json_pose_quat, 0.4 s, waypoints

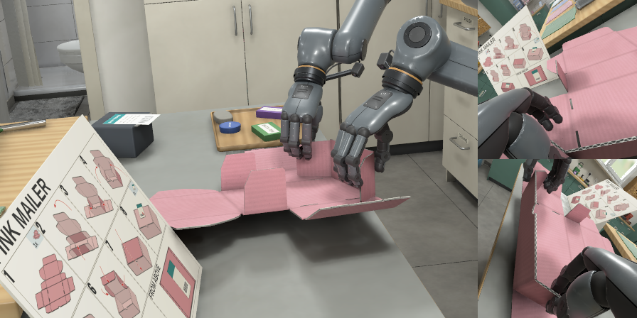R 418 -140 837, 7 2 -100, 47 88 4, 0, tips 18 39 124, 24 52 123, 6 54 124, -13 49 121. L 354 111 891, 1 0 -100, -90 -44 -1, 53, tips 22 -14 123, 27 -83 125, 6 -83 125, -16 -86 121. Base. Camera 586 1177 1321, -2 -94 -35, -100 5 -7
{"right": {"position": [0.418, -0.140, 0.837], "rotation": [0.030, 0.240, 0.970, 0.016], "gripper": 0.000, "thumb": [0.018, 0.039, 0.124], "index": [0.024, 0.052, 0.123], "middle": [0.006, 0.054, 0.124], "ring": [-0.013, 0.049, 0.121]}, "left": {"position": [0.354, 0.111, 0.891], "rotation": [0.002, -0.849, 0.528, -0.003], "gripper": 0.053, "thumb": [0.022, -0.014, 0.123], "index": [0.027, -0.083, 0.125], "middle": [0.006, -0.083, 0.125], "ring": [-0.016, -0.086, 0.121]}, "base": [0.000, 0.000, 0.000]}

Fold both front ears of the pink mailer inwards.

{"right": {"position": [0.418, -0.138, 0.837], "rotation": [0.032, 0.244, 0.969, 0.014], "thumb": [0.028, 0.071, 0.107], "index": [0.023, 0.044, 0.120], "middle": [0.006, 0.035, 0.111]}, "left": {"position": [0.350, 0.120, 0.892], "rotation": [0.002, -0.892, 0.451, -0.003], "gripper": 0.055, "thumb": [0.020, -0.012, 0.123], "ring": [-0.016, -0.082, 0.121]}}
